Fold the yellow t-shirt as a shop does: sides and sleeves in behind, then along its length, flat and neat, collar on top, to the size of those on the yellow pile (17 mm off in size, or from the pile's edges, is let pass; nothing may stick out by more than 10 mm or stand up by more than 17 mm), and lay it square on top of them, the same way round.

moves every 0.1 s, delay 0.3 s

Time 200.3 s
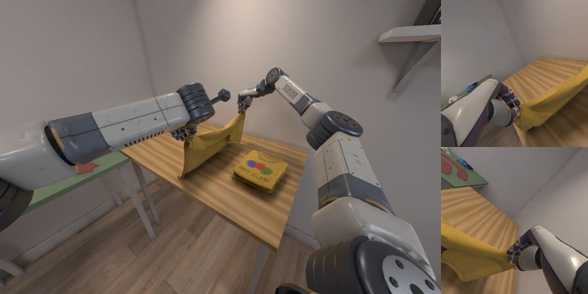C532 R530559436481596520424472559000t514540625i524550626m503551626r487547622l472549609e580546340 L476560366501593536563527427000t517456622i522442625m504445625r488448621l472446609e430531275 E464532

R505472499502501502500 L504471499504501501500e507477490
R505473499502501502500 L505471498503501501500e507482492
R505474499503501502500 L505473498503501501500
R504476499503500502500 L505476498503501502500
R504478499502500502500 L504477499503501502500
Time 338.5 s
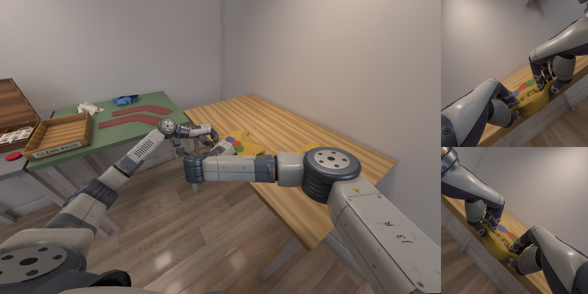C540 R509609363527585545552448568004t516533625i522552626m505551626r487548622l472549610e560564300 L497609382555583507422555470003t515466625i520447626m503449627r487452622l473451609e408601308 E517540

R497495498502499497500e497503500 L497495498503500495500
R497497498502499497500e499507499 L497497498504500494500
R497499498503498496500 L497499498504500493500
R496500497503498496500e497507499 L496501498504500493500
R496500497503498496500e497507499 L495501498504500493500
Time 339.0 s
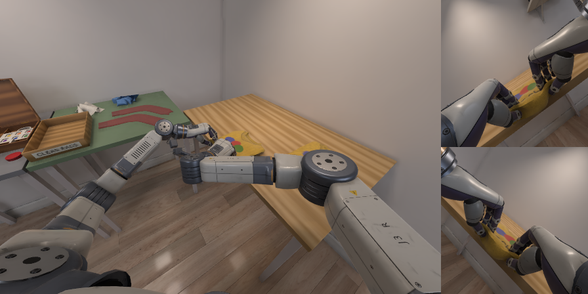C540 R508606362531583547549444567004t516533625i522552626m505551626r487548622l472549610e559566300 L496606381560579510425560472003t515465625i520446626m503449627r487452622l473451609e406603306 E517540

R496501497503498496500e497507499 L496501498504500493500
R497501497503498495500e497507499 L496501498504500493500
R497501497503498495500 L496501498504500494500
R497501497503498496500e498506499 L496501498504500494500
R498500498503498497500e501509498 L497501499503500495500
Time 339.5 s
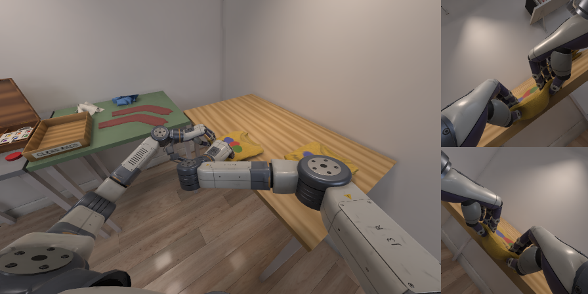C540 R506606361535578552542437566004t516533625i522553626m505551626r487548622l472549610e558570300 L494606380570570516434571477003t515465625i520446626m503448627r487452622l473451609e407609301 E517540

R498500498502498498500 L497501499502500496500
hold
hold
L500500500
hold
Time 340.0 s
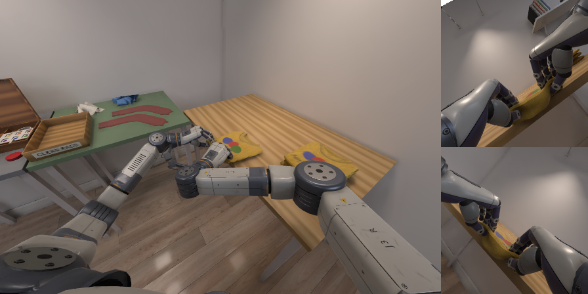C540 R505606360538573557536432564004t516533625i522553626m505552626r487548622l472549610e558574299 L492606380576562520441579482003t515465625i520446626m503448627r487452622l473451609e409614297 E517540

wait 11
R500502500e500506499 L500502500
R500505500e500510498 L500505500
R500507500e500513497 L500507500
R500507500e500512497 L500507500
R500507499e500512497 L499507499
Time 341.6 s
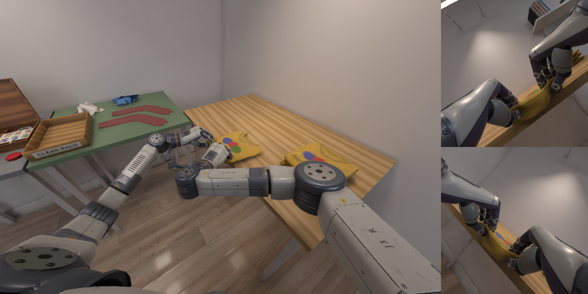C540 R505606360538573557535431564004t517533625i522553626m505552627r487548622l472549610e558574299 L492606380576561520441579482003t515465625i520446626m503448627r487452622l473451609e409614297 E517540

R500506499e500510497 L499506500
Re500507498
L500501500
hold
hold
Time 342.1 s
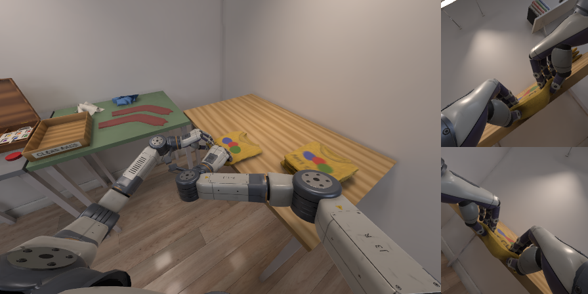C540 R504609360538573557535432564004t517533625i522553626m505552626r487548622l472549610e558580297 L492609380576561520441579482003t515465625i520446626m503448627r487452622l473451609e410615296 E517540

hold
Rt500520493i498489496m500494497r500500499l500501500 Lt502480493i500513496m501508496l499499500
Rt499509497i499500499m499504499r500508501l498510501 Lt501492497i500501499m501497498r500491501l497491502
Rt499491499i499514500m499518499r499519501l498523501e500506498 Lt500510500i500485501m501484499r500481501l497480502
Rt499481499i499523499m500523500r499527501l500529500 Lt500520499i499474500m501475499r499474500l500474500
R500501500t499478500m500517499r501519499l502521499 Lt500522500i500476499m500481499r501482499
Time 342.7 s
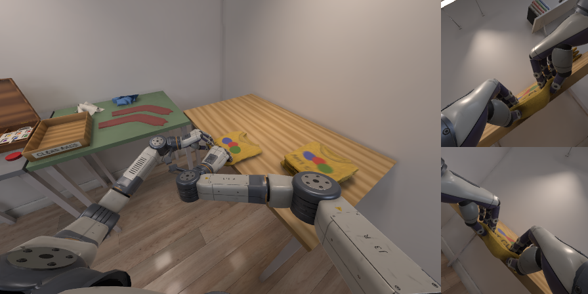C540 R504610360538573557535431564004t516533625i522553626m505552627r487548622l472550610e558581297 L492610380576561520441579482003t515465625i522446627m503448627r487452622l472450609e410615296 E517540

Rt499487500i500514499m500512499r502509499 Lt500513499i500485497m500487499
Rt500496500r501507499l501504499 Li500495498r501493499l502493499
hold
hold
hold
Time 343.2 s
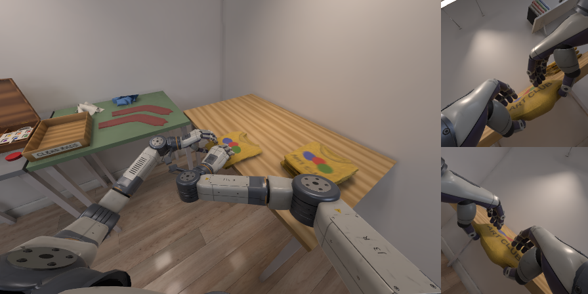C540 R504610360538573557535431564049t515514624i521578625m504577625r488575622l472580610e558583297 L492610380576561520441579482050t515486624i521421626m504422626r488425622l471423610e410615296 E517540

hold
Re500504499 Lt500499501
L500501500
R500501500e500508497
R500501499e501510496 L499501500
Re499509497
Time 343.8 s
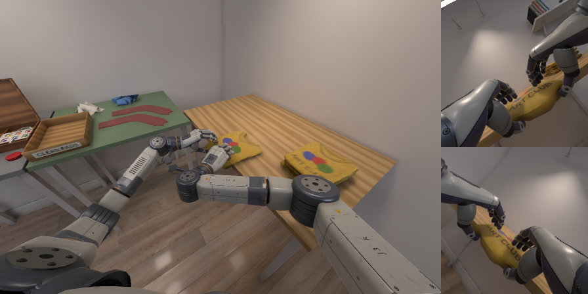C540 R504610360538573557535431564050t515514624i521580625m504579625r487580622l472582609e558583296 L492610380576561520441579482051t515486624i521421626m504420625r488420622l473418610e410615296 E517540

hold
R500501500e499508497 L500501500
Re499510496
R500501499
Re499508497 L499500500
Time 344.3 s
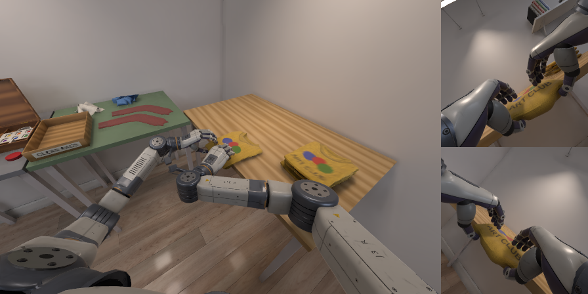C540 R504610360538573557535431564050t515514624i521580625m504579625r487580622l472582609e558587295 L492610380576561520441579482050t515485625i521421626m504420625r488420622l473418610e410615295 E517540

L499501500
Re500508496
hold
hold
hold
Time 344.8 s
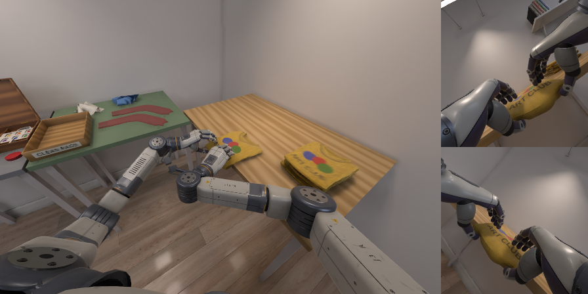C540 R504610359538573557535431564050t515514624i521580625m504579625r487580622l472582609e558591293 L492610380576561520441579482050t515485625i521421626m504420625r488420622l473418610e410615295 E517540

hold
Re500489505
R499500500e500475511
Re500466513
Re497463512
Re496463510
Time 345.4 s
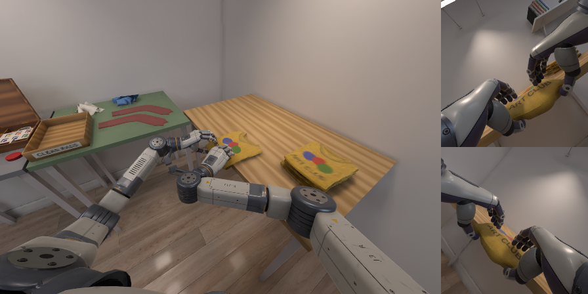C540 R504610359538573558535431564050t515514624i521580625m504579625r487580622l472582609e558591293 L492611380576561520441579482050t515485625i521421626m504420625r488420622l473418610e410616295 E517540

Re492462509 L500500499
R499500500e489461507
Re488464504
Re491473502
hold
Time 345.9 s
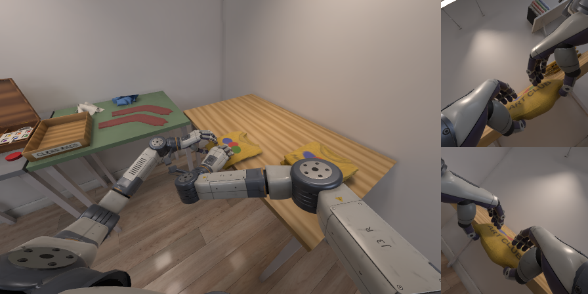C540 R504610359538572558535431563050t515514624i521580625m504579625r487580622l472582609e556572299 L492610379576561520441579482050t515485625i521421626m504420625r488420622l473418610e410615295 E517540

hold
R500500500500500499500
hold
hold
R499499499t500496500i500504500m500505500r500504500l500505500 L498500500
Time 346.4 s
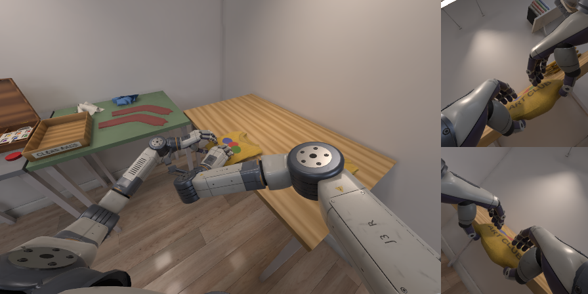C540 R504610359538573557535431564050t515514624i521580625m504579625r487580622l472582609e552561300 L492610379576561520441579482050t515485625i521421626m504420625r488420622l473418610e410616295 E517540

R498499497t500494500i500506500m500506500r500506500l501503500e500505500 L496501499
R497499496t500495500l501502500e503508499 L494501497
R497500495l500502500e503510499 L494501497
R498499494e503508499 L494500497
R498500494l500502500e501507500 L494502496
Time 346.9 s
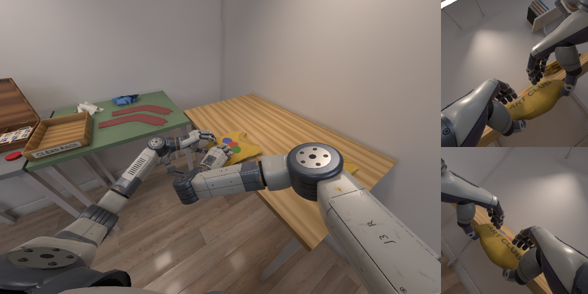C540 R504610358538572558535431564059t515510624i521584625m504584625r487585622l473585609e552561301 L491610379576561520441579482050t515485625i521421626m504420625r488420622l473418610e409615295 E517540

R498498494e501505500 L493501497
R499497492e505507499 L494501496
R502496491500499501500e508505499 L495500495
R503496490499498501500e510501500 L497501494500499499500
R504494488499496501500e512496501 L498502493501498499500
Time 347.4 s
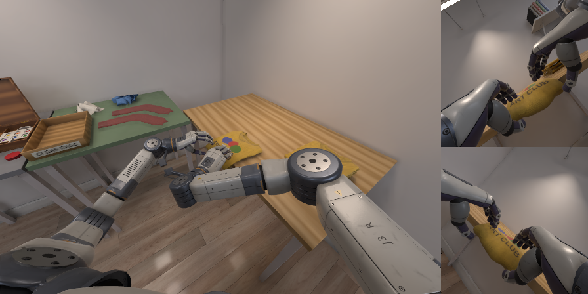C540 R502609355538572558534431564062t515508624i521585625m504585625r487586622l473588609e553565300 L487611377576561520441579482050t515485625i521421626m504420625r488420622l473418610e407616293 E517540

R505493487498495501500 L499501491501497499500
R507492486498494501500 L501501489501497499500
R508491485498493501500e523501499 L503502488501497498500
R508491486498492502500e526509497 L504502488501497498500
R508493487498492502500e526511496 L505502488501496498500
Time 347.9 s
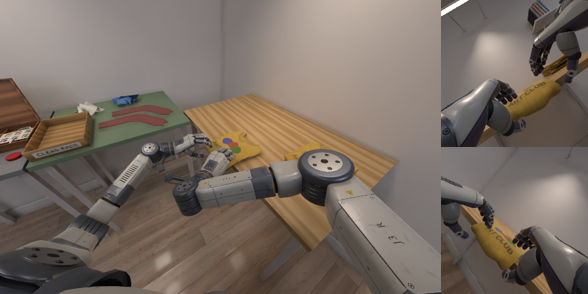C540 R504607349533574558532433567062t515508624i521585625m504585625r487586622l473588609e559566300 L486612373577560523443580481050t515485625i521421626m504420625r488420622l473418610e405617288 E517540

R509494489499493501500e524510495 L506501488501496498500
R510495490500493501500e523505495 L507501487501497498500
R513495493500494501500e524499495 L508501487501497499500
R516496496500494500500 L508502487500497499500
R518496499500495500500 L508502487500498499500
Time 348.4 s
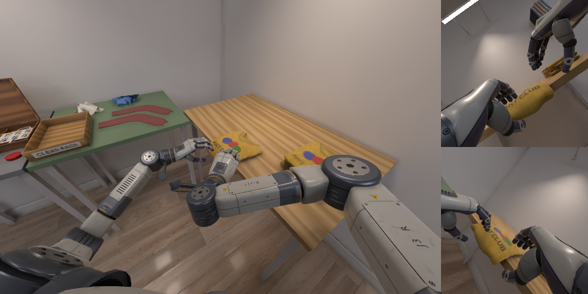C540 R508603342523577560523436573062t515508624i521585625m504585625r487586622l473588609e572569299 L488612367577557529447582479050t515485625i521421626m504420625r488420622l473418610e403620280 E517540

R519497501500495501500 L509502487501498499500e498504489
R520497502500495501500 L509501487501497499500e498503489
R521498502500495501500 L509501487501497498500e499503489
R519498503501496501500 L509501489e501503491
R516498503501496500500 L508501490501498499500
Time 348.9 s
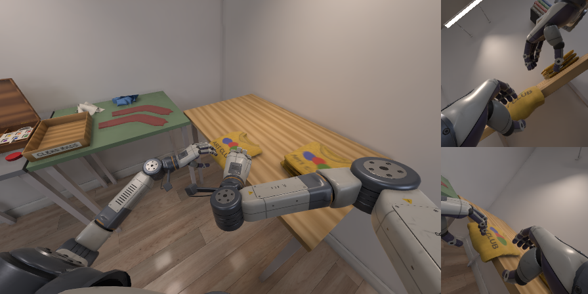C540 R517601341516577562517436575062t515508624i521585625m504585625r487586622l473588609e586567295 L493613361576555534450583477050t515485625i521421626m504420625r488420622l473418610e402622274 E517540

R514499503500497500500 L507502491
R512499502500497500500 L506501493500499499500
L503500496
hold
R500500500
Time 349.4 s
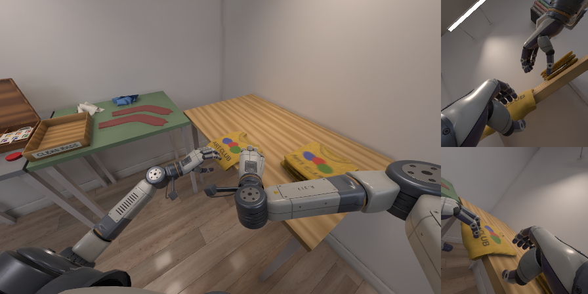C540 R525600342511577563512436576062t515508624i521585625m504585625r487586622l473588609e599564290 L497614355576553537452585477050t515485625i521421626m504420625r488420622l473418610e402624269 E517540

R500500500
hold
hold
L502501501t500512500i500488500m500489500r500488500l500492499
L504502502501500499500t500513500i500487500m500487500r500487500l500490499
L505502503501500498500l500492499
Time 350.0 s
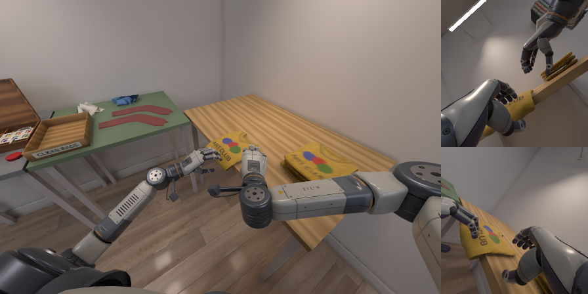C540 R526600342510576564511435576062t515508624i521585625m504585625r487586622l473588609e601564288 L497614355576553537453585476050t515485625i521421626m504420625r488420622l473418610e402624268 E517540

L506502503501499498500
L507503504502499498500l500497499
L509503504502500498500
L510502505501500498500
L511502506
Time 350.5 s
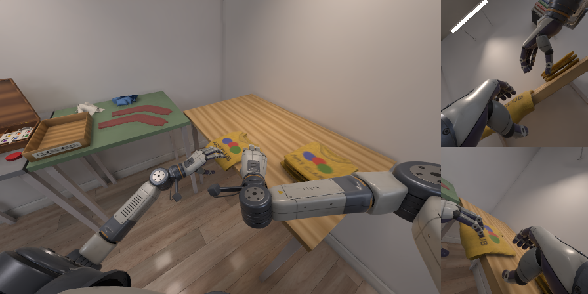C540 R526600342510576564511435576062t515508624i521585625m504585625r487586622l473588609e601564288 L500615356577550539455586477075t515498625i521408626m504408625r488408622l472408608e406627268 E517540

L511501506500500499500
L511500506501500499500
L511500506
L511500506
L511499505
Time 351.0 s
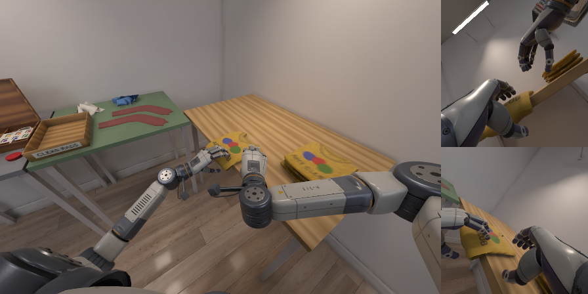C540 R526600342510576564511435576062t515508624i521585625m504585625r487586622l473588609e601564288 L505615359579547539458588479076t515498625i521408626m504408625r488407622l472406607e413630270 E517540

L510499505
L508499505
L506500504
L504499502
hold
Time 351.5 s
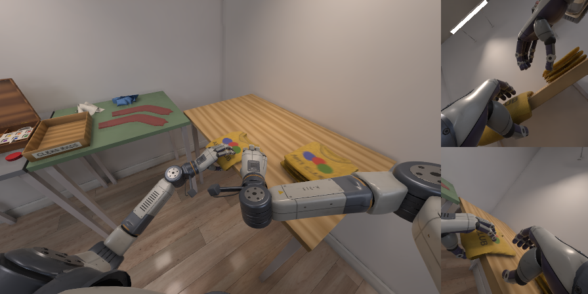C540 R526600342510576564511435576062t515508624i521585625m504585625r487586622l473588609e601564288 L511615362579547540458588479076t515498625i521408626m504408625r488407622l472406607e417631274 E517540

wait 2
Lt500501500m500501500r500501500l500501500
L499500499t500497500i500504500m500505500r500505500l500504502
L498500499l500503501
L497499499500500499500i500504500m500505500r500505500l500509501
L497498499t500497500i500504500m500505500r500505500l500507501
